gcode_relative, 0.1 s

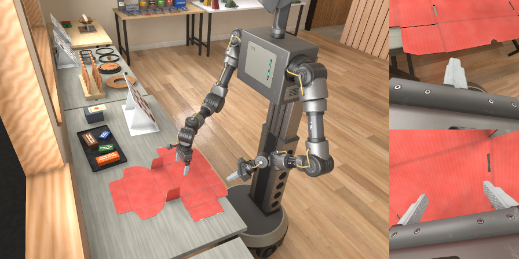R 529 -42 43, 14 -1 -99, -5 -100 0, 110. L 326 136 22, 66 -35 -67, -47 -88 0, 0. Base. Camera 1019 1047 1125, -38 -73 -57, -90 45 3

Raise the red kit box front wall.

T1 G91 G1 X1.5 Y-2.7 Z-9.3
T2 G91 G1 X6.9 Y-6.6 Z-7.3
